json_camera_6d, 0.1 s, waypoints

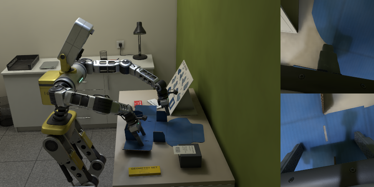R 14 273 1912, 45 83 33, -10 41 -90, 109. L 185 133 2102, 27 88 38, -9 42 -90, 0. Base. Camera 1059, -3 -91 -41
{"right": {"position": [0.014, 0.273, 1.912], "rotation": [0.888, -0.373, -0.267, -0.098, 0.414, -0.905], "gripper": 0.109}, "left": {"position": [0.185, 0.133, 2.102], "rotation": [0.960, -0.209, -0.188, -0.086, 0.419, -0.904], "gripper": 0.000}, "base": [0.000, 0.000, 0.000]}

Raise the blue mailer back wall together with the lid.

{"right": {"position": [0.010, 0.293, 1.918], "rotation": [0.883, -0.383, -0.271, -0.109, 0.394, -0.913], "gripper": 0.110}, "left": {"position": [0.179, 0.142, 2.106], "rotation": [0.964, -0.194, -0.182, -0.086, 0.418, -0.904], "gripper": 0.000}, "base": [0.000, 0.000, 0.000]}
